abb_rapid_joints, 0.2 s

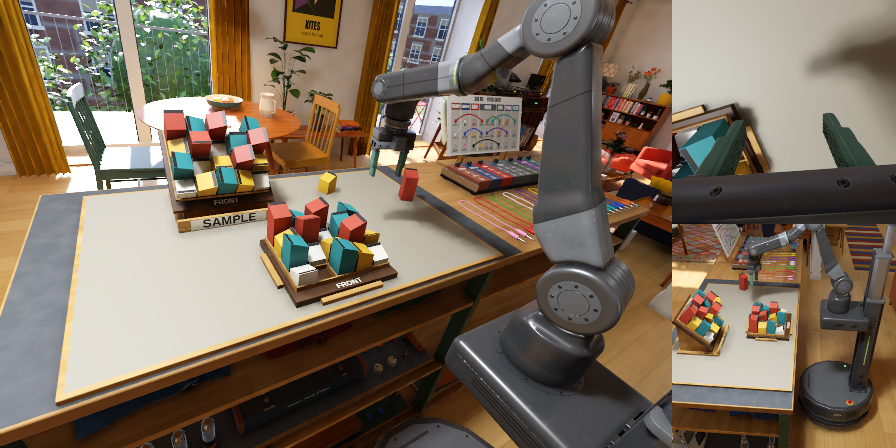R joints -10 35 73 0 71 22, 597 34 183, 0 0 -100, -20 -98 0, 72. Torso joints 488. Base. Camera -74 625 515, 71 -48 -51, -48 -87 14
MoveAbsJ [-10.5,35.2,73.2,0.2,71.5,22.1], vmax, fine, tool0;
g_MoveTo 71.9;
Set_torso [487.8];
Set_base [0.0,0.0,0.0];

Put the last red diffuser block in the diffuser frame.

MoveAbsJ [-5.0,38.0,68.6,0.1,73.2,20.3], vmax, fine, tool0;
Set_base [0.0,-0.1,0.0];
